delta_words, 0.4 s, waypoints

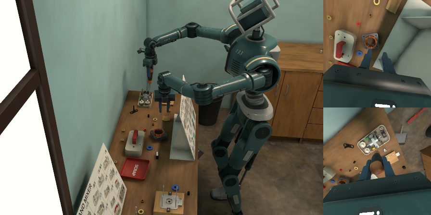R -54 1066 1939, 0 100 1, 41 -1 91, 31. L 34 1092 1571, 0 100 1, 100 0 9, 30. Base. Camera 1275, 1 56 83, 100 -2 0

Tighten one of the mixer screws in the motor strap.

R left 1 down 7 near 1 cw 31 tipleft 1 close 31 B500500500
